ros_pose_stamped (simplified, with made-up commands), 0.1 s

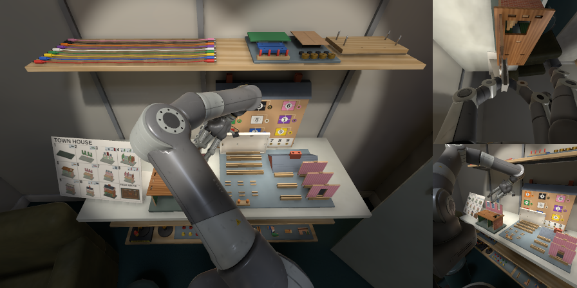R 616 31 304, 12 67 -73, -96 27 9, 6, tips 0 -17 175, 30 97 176, 0 12 178, -30 95 176. Base. Camera 19 133 889, 68 -21 -70, -30 -96 0
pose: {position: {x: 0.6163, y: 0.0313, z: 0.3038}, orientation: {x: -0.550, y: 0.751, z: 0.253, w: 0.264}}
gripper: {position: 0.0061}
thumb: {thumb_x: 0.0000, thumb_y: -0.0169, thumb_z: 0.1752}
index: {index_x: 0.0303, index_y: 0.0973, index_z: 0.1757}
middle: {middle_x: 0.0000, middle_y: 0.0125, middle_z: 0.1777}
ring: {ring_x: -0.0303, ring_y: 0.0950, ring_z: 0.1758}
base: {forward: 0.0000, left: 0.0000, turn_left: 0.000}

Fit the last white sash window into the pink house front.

pose: {position: {x: 0.6199, y: 0.0324, z: 0.3027}, orientation: {x: -0.550, y: 0.749, z: 0.252, w: 0.270}}
gripper: {position: 0.0000}
thumb: {thumb_x: 0.0000, thumb_y: -0.0037, thumb_z: 0.1697}
index: {index_x: 0.0303, index_y: 0.0969, index_z: 0.1759}
middle: {middle_x: 0.0000, middle_y: -0.0076, middle_z: 0.1683}
ring: {ring_x: -0.0303, ring_y: 0.0949, ring_z: 0.1759}
base: {forward: -0.0001, left: 0.0000, turn_left: 0.000}
